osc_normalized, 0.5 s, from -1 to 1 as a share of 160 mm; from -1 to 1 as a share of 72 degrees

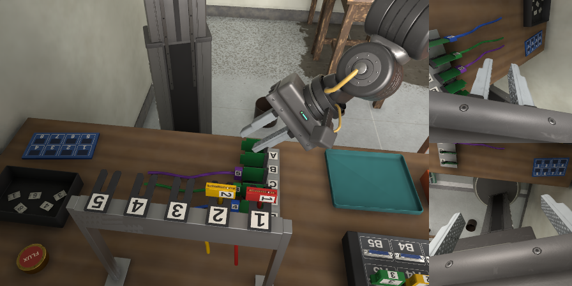R 299 -110 506, 0 0 -100, 0 -100 0, 110. L 516 60 241, -23 -67 -71, -54 -53 66, 24. Camera 882 -88 660, -65 14 -74, 21 98 0

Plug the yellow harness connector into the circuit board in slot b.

[0.000, 0.000, 0.000, 0.000, 0.000, 0.000, -1.00, 0.356, -0.137, 0.315, 0.163, 0.463, 0.488, 0.56]
